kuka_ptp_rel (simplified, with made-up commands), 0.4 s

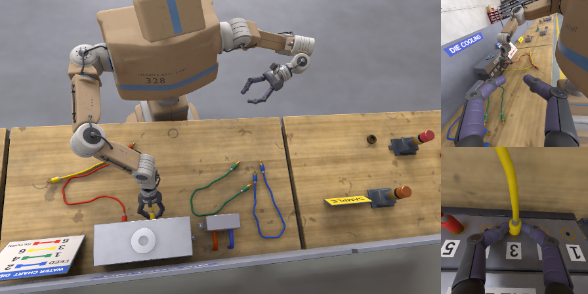R joints 96 15 -120 80 -55 -22 77, 556 -209 65, 52 -11 -85, 20 98 0, 13, tips 0 -14 145, 0 16 146. L joints -3 59 50 135 -71 48 155, 260 254 357, 23 -94 -25, -96 -17 -24, 30, tips 0 24 146, 0 -23 147. Torso joints 557. Base. Camera 715 -168 1426, -25 23 -94, 31 94 14

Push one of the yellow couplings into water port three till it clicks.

R: PTP_REL {A1 0.06, A2 0.14, A3 0.22, A4 1.43, A5 -0.64, A6 -0.80, A7 1.08}
R: GRIP(0.0)
R: SET_thumb({thumb_x 0.0, thumb_y 1.1, thumb_z -0.5})
L: PTP_REL {A1 -0.03, A2 -0.03, A3 0.08, A4 0.01, A5 -0.04, A6 0.04, A7 -0.01}
L: GRIP(31.0)
